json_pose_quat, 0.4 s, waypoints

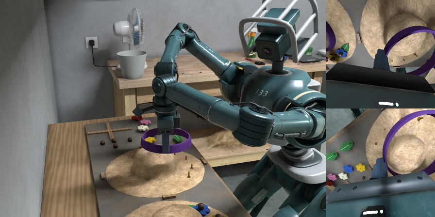R 420 -70 132, 0 0 -100, 28 96 0, 0. L 471 99 132, 0 -1 -100, -29 -96 1, 0. Base. Camera 756 1083 639, -26 -90 -34, -96 28 -2
{"right": {"position": [0.420, -0.070, 0.132], "rotation": [0.000, -0.143, -0.990, 0.001], "gripper": 0.000}, "left": {"position": [0.471, 0.099, 0.132], "rotation": [0.005, 0.989, -0.146, -0.001], "gripper": 0.000}, "base": [0.000, 0.000, 0.000]}

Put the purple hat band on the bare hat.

{"right": {"position": [0.436, -0.071, 0.127], "rotation": [0.001, -0.142, -0.990, 0.001], "gripper": 0.001}, "left": {"position": [0.486, 0.098, 0.126]}}
